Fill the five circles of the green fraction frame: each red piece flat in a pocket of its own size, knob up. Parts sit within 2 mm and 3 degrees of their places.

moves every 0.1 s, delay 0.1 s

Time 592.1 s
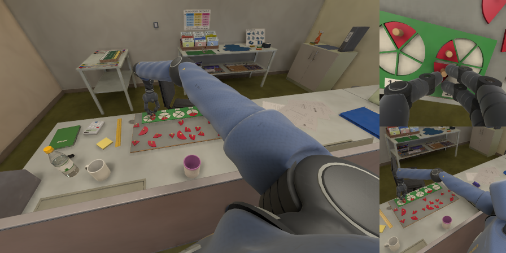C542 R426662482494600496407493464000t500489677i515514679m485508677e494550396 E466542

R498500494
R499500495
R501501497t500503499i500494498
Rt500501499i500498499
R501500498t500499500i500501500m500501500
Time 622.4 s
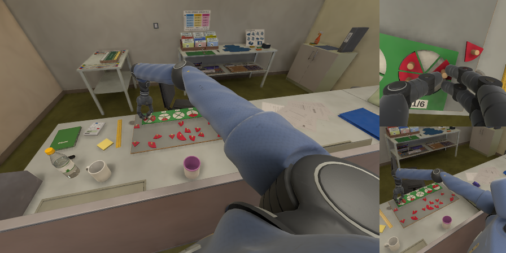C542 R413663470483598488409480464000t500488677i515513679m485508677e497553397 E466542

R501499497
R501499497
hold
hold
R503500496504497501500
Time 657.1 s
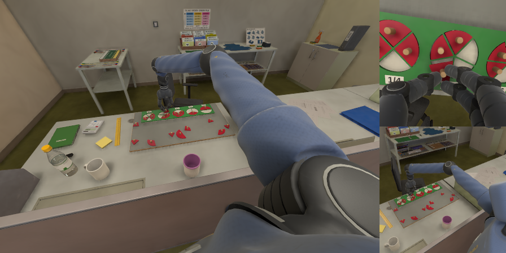C542 R452657489494600504404495472000t500487677i515512679m485507677e526541404 E466542

hold
hold
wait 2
R501499498
hold
R501498498
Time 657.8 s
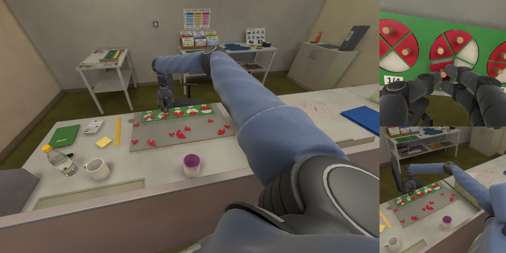C542 R452658489494600505404495472000t500487677i515512679m485507677e527541404 E466542

hold
hold
R499501498501498499500
R498504497502498498500
R499504497502499498500
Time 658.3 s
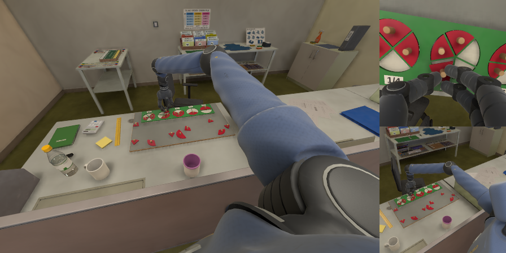C542 R452659489495600506404497471000t500487677i515512679m485507677e526541404 E466542

R500502498
R499500496
R498499495
R499499496
R500500498t500503499i500495498
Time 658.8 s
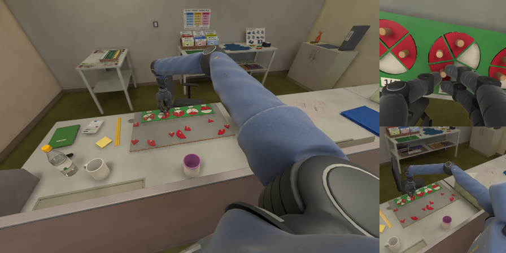C542 R452660488496600507405498470000t500487677i515512679m485507677e527542404 E466542

R500500499t500501500i500498500
R500500499t500499500i500501500m500501500
Rt500498500i500502500m500503500
R500498499t500497500i500504500m500504500
R500493499t500496500i500505500m500505500e491500498
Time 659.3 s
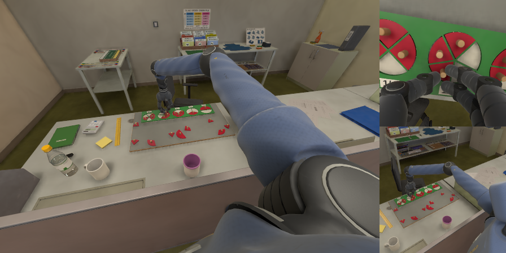C542 R452661488496600507405498470005t500484677i515514679m485509677e526542404 E466542

R501487498t500495500i500505500m500507501e495495499
R502481492499502500500t500497499i500503499m500507501
R505481483499504500500
R509485470499506501500i500500499
R514494457498507501500
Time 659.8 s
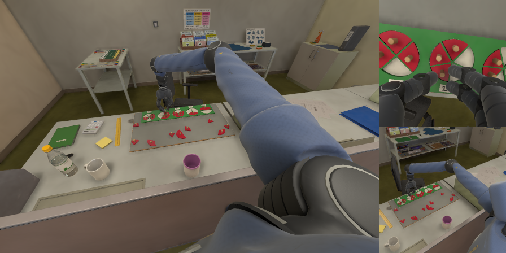C542 R454654481496600506403497476015t500480676i515518678m485517678e536536405 E466542

R515499451498508501500m500501500e539500502
R515499449497508501500e538498500
R515499447497507501500
R516499446497507501500
R516499446497507501500
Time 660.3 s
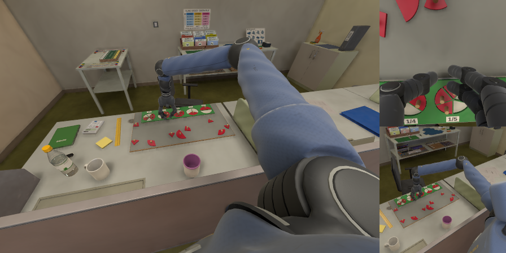C542 R462654453494600504401495490015t500480676i515518678m485518678e561535405 E466542

R515500448497507501500e530506497
R514501451497507501500e528503496
R512501457497507501500
R509505470498506500500
R504507484498504500500
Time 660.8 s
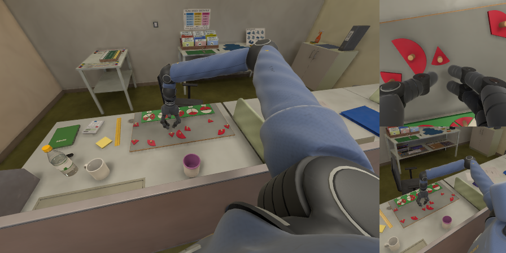C542 R469654431493600502400492503015t500480676i515518678m485518678e575536403 E466542

R501506492
hold
hold
hold
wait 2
R499499499
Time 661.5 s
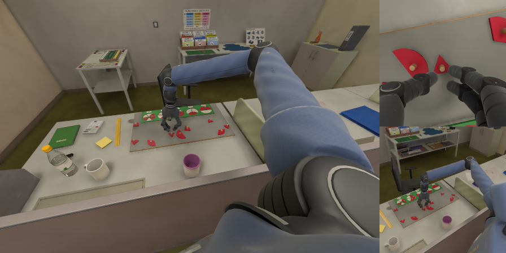C542 R469656429493600500400493505015t500480676i515518678m485518678e575538403 E466542

hold
R499498499
R499498499
hold
R500500499
R500505499
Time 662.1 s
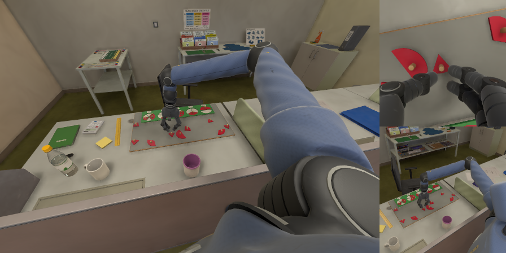C542 R469657429493600500400493505015t500480676i515518678m485518678e575538403 E466542

R500511499
R500513498
R500511498t500503500i500496500m500496500
R500507499t500504500i500495500m500495500
R500503499i500495500
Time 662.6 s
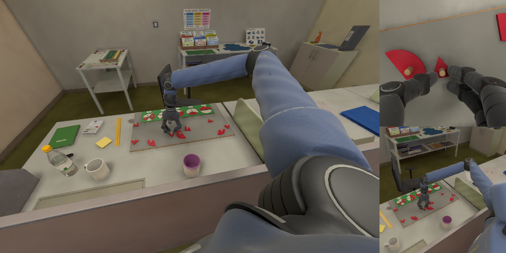C542 R469663429493600500400493505011t500482676i515516678m485516678e574541403 E466542

Rt500504500i500495500m500495500
Rt500504500i500495500m500495500
Rt500504500i500495500m500495500
R499498499t500499500i500500499m500495500
R499493499t500502499i500497498m500499499
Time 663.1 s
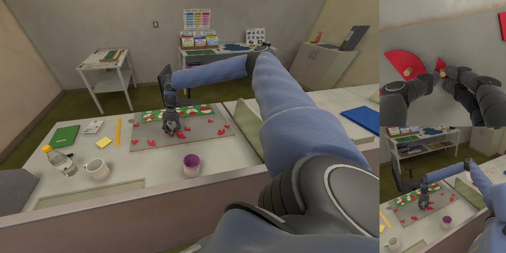C542 R469663429493600500400493505003t500485677i515512679m485509678e574542403 E466542

R499487500t500504498i500496498m500499499
R496478504501501501500e501489499
R491474509
R481480519501501500500i500495499
R472490529501501500500
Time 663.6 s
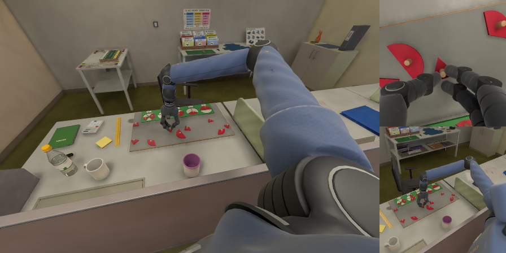C542 R464653434491600502401491506001t500486676i515512678m485508677e571536404 E466542

R467497534501501501500
R466498535502502501500e460503505
R466498536502502501500e457502504
R465497536502501502500e458502502
R466499535503501501500
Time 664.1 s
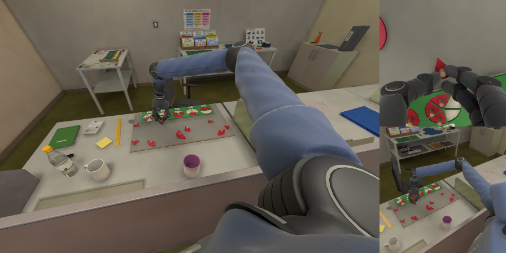C542 R446654454490599503401490509001t500486676i515512679m485508677e549537406 E466542

R466498536503502501500
R465498536503502501500
R465498537503501501500
R466498536503501501500e443510492
R468499533503502502500e443510489
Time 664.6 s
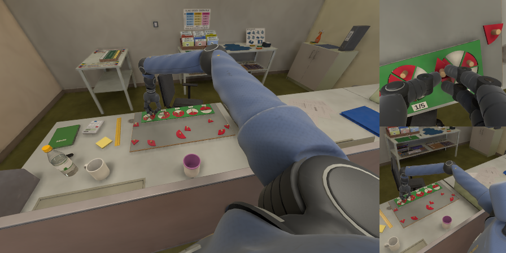C542 R427653475489599506401488511001t500486676i515512679m485508677e521541403 E466542

R474501526e449514488
R483504517503501501500
R492509508
R498509503
R500507499501501500500
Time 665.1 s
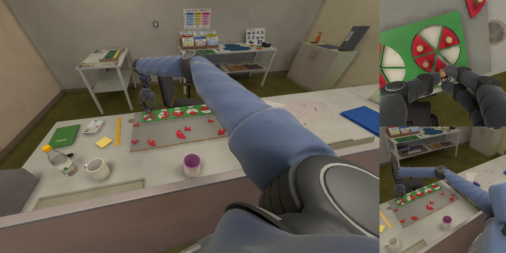C542 R419657484487599508402486512001t500486676i515512679m485508677e506546400 E466542

hold
hold
hold
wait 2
R501498498
R501498497
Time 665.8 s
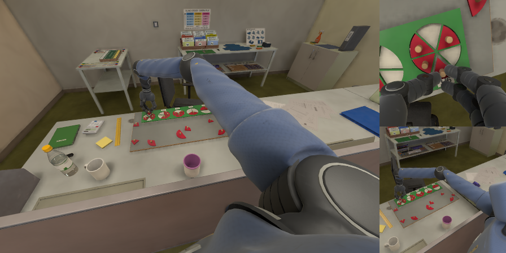C542 R419658484487599509402486513001t500486676i515512679m485508677e506546400 E466542

hold
hold
hold
R500501499
R499504499500501500500
R499504498
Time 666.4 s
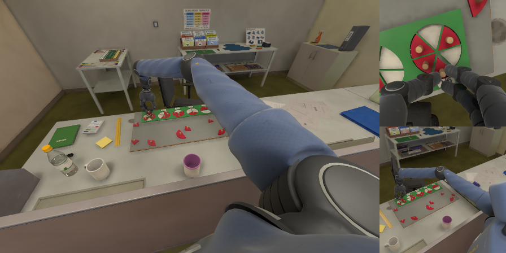C542 R419658484487599509402486513001t500486676i515512679m485508677e505547400 E466542

R500502497
R501501495
R501500494
hold
R501500498t500502500
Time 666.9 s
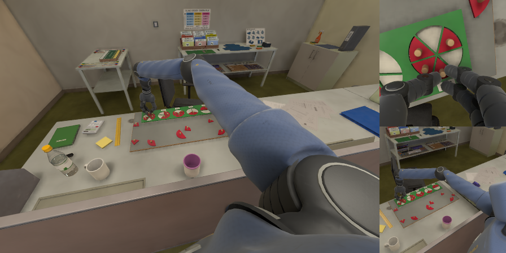C542 R419660483487599509402486514001t500486676i515512679m485508677e507547400 E466542

R500501499t500501500i500499500
R500500500t500499500i500501500m500501500
R500499499t500498500i500502500m500503500
R500498498t500496499i500503499m500504500
R500493498t500495500i500504500m500505500
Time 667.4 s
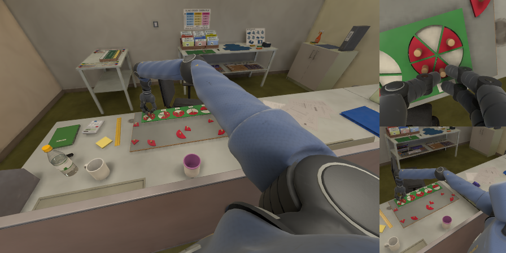C542 R419661483487599509402486514004t500485676i515514679m485509677e506548400 E466542

R500487497500501500500t500495500i500505500m500507501
R497482493499504499500t500498501i500504500m500506501
R494480487499508499500i500502499
R486486476498510499500m500503500
R480494466497512499500
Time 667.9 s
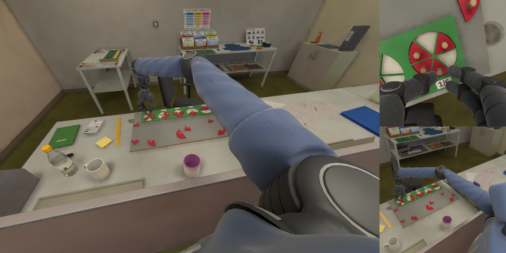C542 R416653478489599508404487524015t500480677i515518678m485517678e507544400 E466542

R476499460497513498500m500501500
R475499459498512498500e484503496
R476499461497512499500e484503496
R480499466497512499500e483501495
R487504477497510499500e483502495
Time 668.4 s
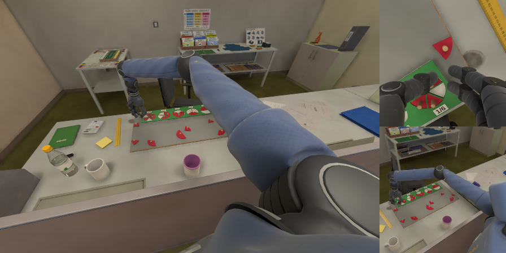C542 R404654459492600506411490545016t500480677i515518678m485518678e502544399 E466542

R493506488498507500500e487505495
R497505495e491505497
hold
hold
R501500497
